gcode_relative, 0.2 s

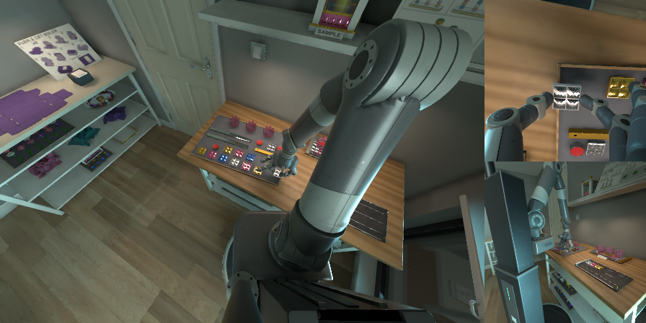R 414 -40 69, 1 -1 -100, 38 93 0, 42, tips 0 -32 176, 30 107 170, 0 34 178, -30 108 170. Camera 9 158 825, 53 0 -85, 1 -100 0

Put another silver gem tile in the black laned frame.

G91 G1 X-13.5 Y-43.7 Z4.2 A0.0 B0.4 C-0.8 S27.3
M100 (index) 0.0 -5.3 2.2
M100 (ring) 0.0 1.2 -0.6
